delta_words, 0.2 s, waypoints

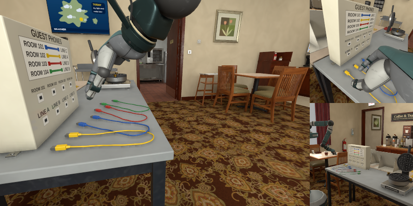R -135 59 297, -51 84 -19, -44 -7 89, 15, tips 15 25 124, 15 68 126, 7 44 74. Base. Camera 1023, 0 28 96, 100 0 0

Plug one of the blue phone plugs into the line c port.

R left 10 away 50 tipnear 2 cw 7 tipleft 3 close 1t500500500i500500500m500500499 B500500501
